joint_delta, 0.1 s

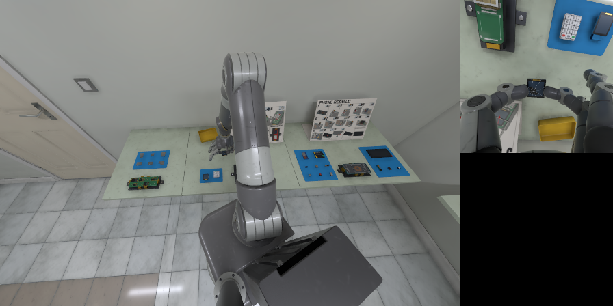R joints 19 42 5 114 -9 26 -92, 535 -120 87, 4 3 -100, 33 94 4, 25, tips 0 -26 158, 30 95 176, 0 23 160, -30 95 177. Torso joints 858. Base. Head -28 55. Camera 4 123 916, 51 -27 -82, -47 -88 0

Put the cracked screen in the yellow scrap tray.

R488526518441492526493485t500505498i500500500m500491496r500501499 B500500500
